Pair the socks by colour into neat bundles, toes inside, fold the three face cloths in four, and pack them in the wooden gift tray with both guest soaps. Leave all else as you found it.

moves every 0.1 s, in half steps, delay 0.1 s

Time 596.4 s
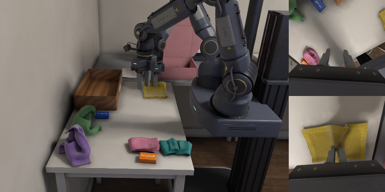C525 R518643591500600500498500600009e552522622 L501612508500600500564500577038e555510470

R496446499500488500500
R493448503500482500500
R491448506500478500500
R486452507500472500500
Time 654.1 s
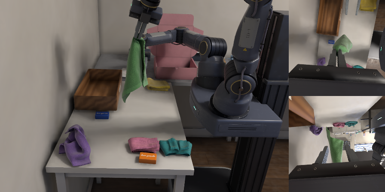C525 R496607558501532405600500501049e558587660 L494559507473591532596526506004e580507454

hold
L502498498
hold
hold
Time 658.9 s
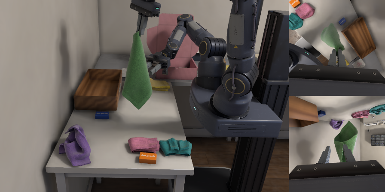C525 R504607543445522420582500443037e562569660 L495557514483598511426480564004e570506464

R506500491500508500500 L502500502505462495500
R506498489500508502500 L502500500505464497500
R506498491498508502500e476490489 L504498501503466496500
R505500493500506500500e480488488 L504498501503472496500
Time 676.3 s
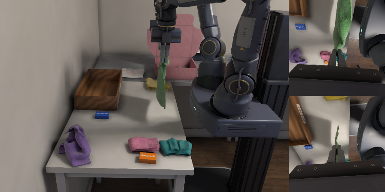C525 R520583554500599486600500500004e573512618 L520583505500600500600500500004e578507455

R495534505505500497500 L495524493501502496500
R491536504505500497500 L491528494499500496500
R487536504505500497500 L489530494499500496500
R485534503505500495500 L484530497501500494500
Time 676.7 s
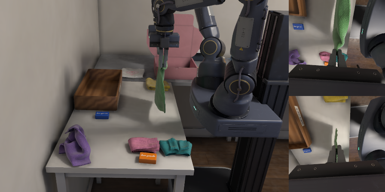C525 R519590555503599489600497500004e566515620 L519588503502600500600498500004e576507456

R481530502504500493500 L480528498502500492500
R475526501502500492500e444530507 L476524499500500490500
R471522500502500492500 L471520500500502490500
R469518500500498492500 L469518500500500492500
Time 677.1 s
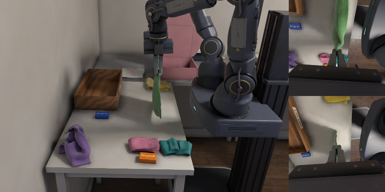C525 R515596555508599492600492500004e556519621 L514594503508600500600492500004e568508458

R469516500499498494500 L469518500499500494500
R469518500499500496500 L469520500499500496500
R469520500 L467520500
R467520500 L467520500
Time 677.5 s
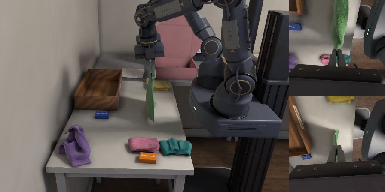C525 R508600555513599492599487501004e547525621 L508598503513599500599487500004e559511460

R467520500500500500500 L467520500
R467520500 L467520500
R467522500e466526497 L467522500
R469522500e468528498 L469524500
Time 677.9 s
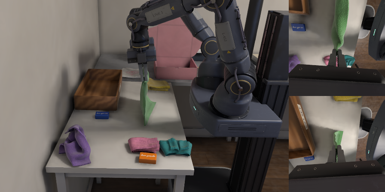C525 R501605555513599491599487501004e540529620 L500602503513599500599487500004e552513462

R469524500 L469524500
R471524500 L472524498
R471526500499500504500 L474526499502500502500
R472528498500500508500 L473528501501500506500
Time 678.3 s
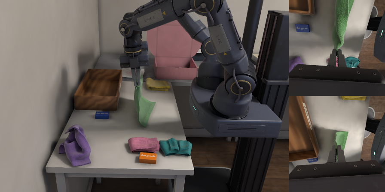C525 R494610555513599491599487501004e534534619 L494608503513599500599487500004e545517464

R472530498500500512500 L473528501500500510500
R474528499500500512500 L476530499500500512500
R477528502500500512500 L478528500501500515500
R480524500502500513500 L482524500500502512500
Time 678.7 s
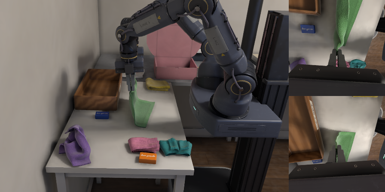C525 R488616555507599491600493501004e532536618 L488614503507600500600493500004e542519465

R486516499500500510500 L488516500500502510500
R494510499500502508500 L492510500501500506500
R500506500e499506506 L498506500501500506500
R504506501499500506500 L504506499501500506500
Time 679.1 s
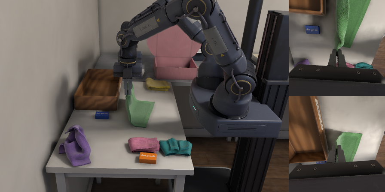C525 R484621555500600492600500500004e531536618 L484618503500600500600500500004e541520465

R508512502500500510500 L510510500500500510500
R514514501499500514500 L515516499499500514500
R519518498501500516500 L518520500499500516500
R518522500501500516500 L520522500500500518500
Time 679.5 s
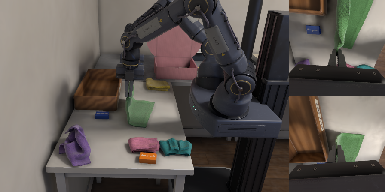C525 R485623555493599491600507500004e532536619 L486621503494600500600506500004e543518465

R518524500500500518500 L522522500500500520500
R520522500500502518500 L523522498500500520500
R523520498500502518500 L523520498500500518500
R522522500500500518500 L523522498500500518500
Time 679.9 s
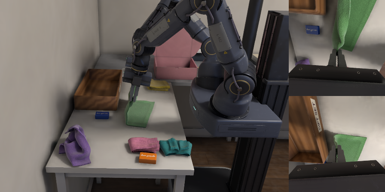C525 R489628555481598492598519499004e536532618 L490625503481598500598519500004e547515466

R520518500499500516500 L520518500501500516500
R519518498499500514500e511466464 L520516502501500516500
R521520496500500510500e520442420 L516514499500500512500
R521520496501498506500e526432389 L513510498500500510500
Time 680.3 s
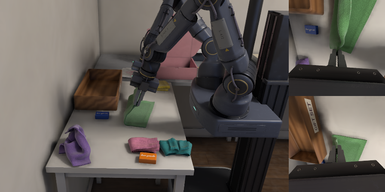C525 R493633555469595491595531499004e538527614 L494630503469595500595531500004e550513471

R512508500501500506500e536438383 L511508498
R505498503501502506500e541450388 L510506500499500506500
R508502502499502506500e533468396 L508506500499500506500
R508504502499500506500e531478396 L508504500500500508500
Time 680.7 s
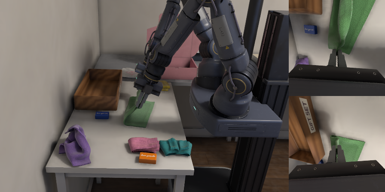C525 R496635555465593491594535499004e545515592 L496632503464593500593536500004e551512476

R510508502501500506500e531486386 L508506500500500508500
R514512503502502509500 L512508500500500510500
R511506504502502513500 L516510501500500510500e511496549
R507498504502502513500 L518508500500500508500
